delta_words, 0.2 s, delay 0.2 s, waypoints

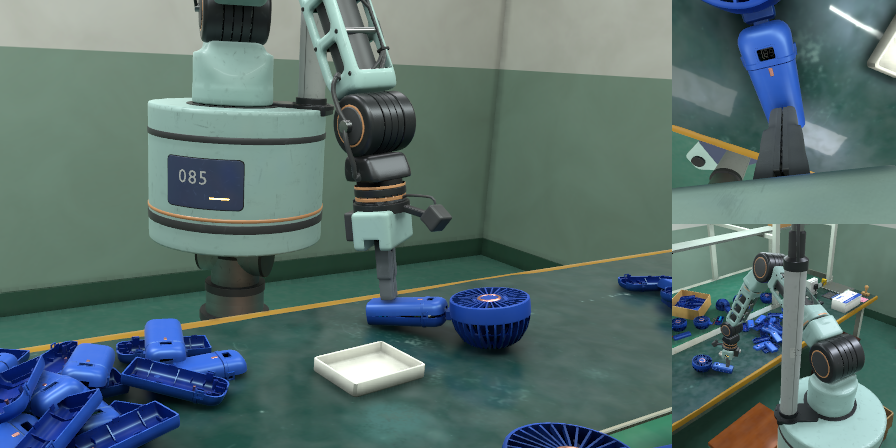R 83 304 864, 14 99 -6, -40 0 -92, 0. Camera 1077, 1 22 97, 100 -5 0

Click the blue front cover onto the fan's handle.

R left 6 down 17 away 5 tipaway 0 open 1
